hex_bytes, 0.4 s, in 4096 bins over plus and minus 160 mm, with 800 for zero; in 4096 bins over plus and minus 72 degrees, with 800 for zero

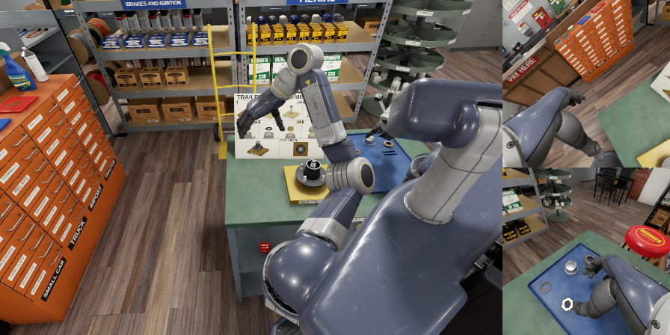R 533 677 917, -28 87 40, 91 10 41, 57, tips 15 11 124, 24 83 126, 6 83 125, -10 40 67, -21 40 59. L 25 438 630, 8 99 7, 100 -8 -2, 96, tips 15 12 123, 21 -106 124, 4 -106 125, -13 -107 122, -28 -104 102. Base. Camera 813, -1 69 73, 100 2 0

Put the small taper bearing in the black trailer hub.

828D158FF6CA7749D066C8008008008008008008008008008017FF7F1800800800800800800800800800000800800800800800800800800800800800800800800800800800800
